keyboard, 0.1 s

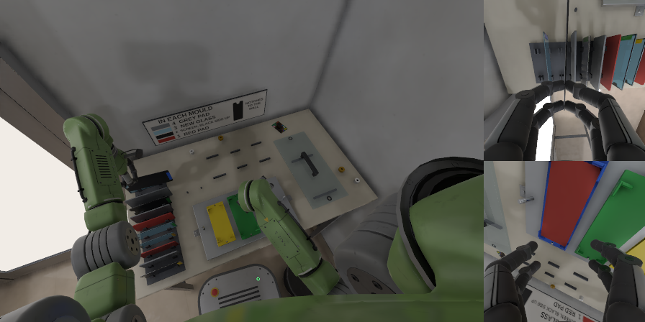R 50 733 315, 6 91 41, -71 32 -62, 82, tips 18 -49 147, 18 49 147, -18 49 147, -18 -49 147. L -394 667 341, -1 100 -4, 30 -4 -95, 0, tips 18 6 144, 18 -5 144, -18 -6 143, -18 6 143. Base. Head -15 58. Camera 823, 0 85 53, 100 0 0

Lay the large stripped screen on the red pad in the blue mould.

R> a19 r9 w4 i6 q4 l4 L> d25 r3 w6 k2 e2
